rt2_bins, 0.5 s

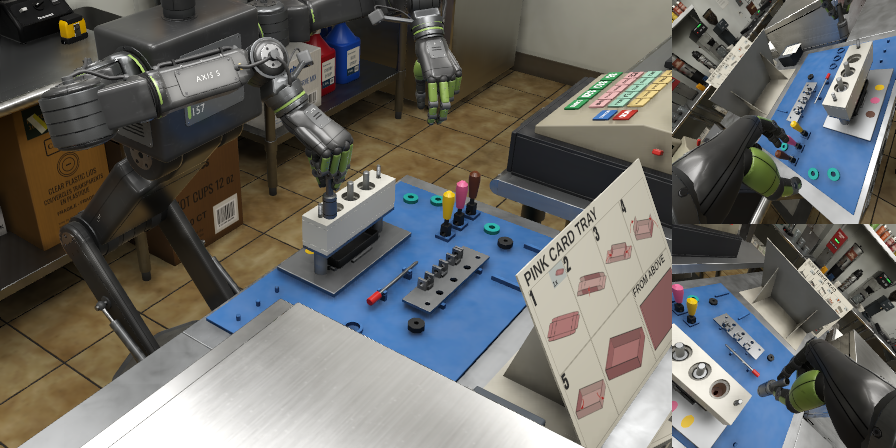R 470 -107 238, 2 1 -100, 98 19 2, 1, tips 15 34 124, 16 56 126, 7 45 63, -10 43 56, -22 42 51. L 433 258 220, 0 -1 -100, -82 58 0, 55, tips 15 -12 125, 24 -82 125, 6 -82 125, -10 -40 66, -21 -39 60. Base. Camera 1179 -1021 908, -51 67 -55, 79 61 0

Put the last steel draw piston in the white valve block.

0 100 174 120 128 126 125 255 128 128 128 128 128 128 128 128 128 128 128 128 128 128 128 128 128 128 128 128 128 108 128 128 128 128 128 128 128 128 128 128 128 128 128 128 128 128 128 128
